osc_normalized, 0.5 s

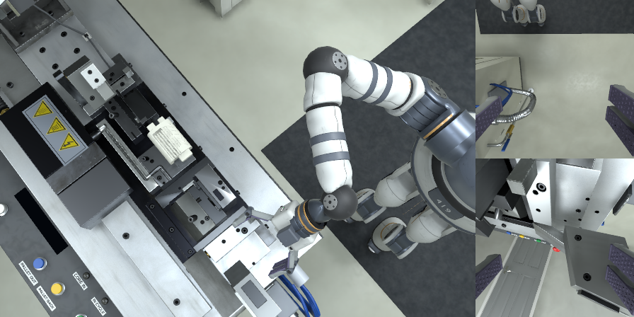R 512 -217 160, 74 -18 -65, 0 96 -27, 120. L 329 220 219, 0 0 -100, 0 100 0, 120. Camera 564 -190 1206, -14 -19 -97, -77 64 -1

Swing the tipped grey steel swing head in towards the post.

[0.285, 0.366, -0.108, -0.079, -0.066, 0.002, -1.00, 0.000, 0.000, 0.000, 0.000, 0.000, 0.000, -1.00]
